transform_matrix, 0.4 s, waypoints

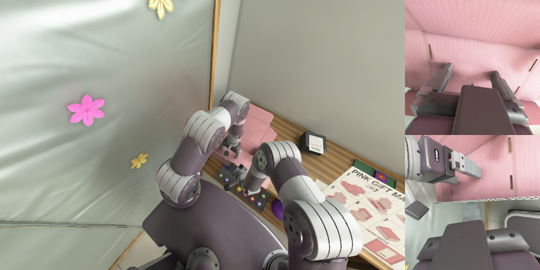R 350 124 822, 42 56 -72, 13 -82 -56, 0. L 443 190 775, 0 0 -100, 0 -100 0, 94. Base. Head 39 56. Camera -4 45 1625, 43 35 -83, 63 -78 0
right matrix: 0.899 0.135 0.417 0.350 -0.137 -0.818 0.559 0.124 0.416 -0.559 -0.717 0.822; gripper: 0.000
left matrix: 1.000 0.003 0.001 0.443 0.003 -1.000 0.000 0.190 0.001 0.000 -1.000 0.775; gripper: 0.094
base: 0.000 0.000 0.000
head: 0.680 0.982

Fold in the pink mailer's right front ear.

right matrix: 0.937 0.104 0.334 0.312 -0.105 -0.829 0.550 0.063 0.334 -0.550 -0.765 0.804
left matrix: 1.000 0.002 -0.007 0.441 0.002 -1.000 -0.002 0.190 -0.007 0.002 -1.000 0.770
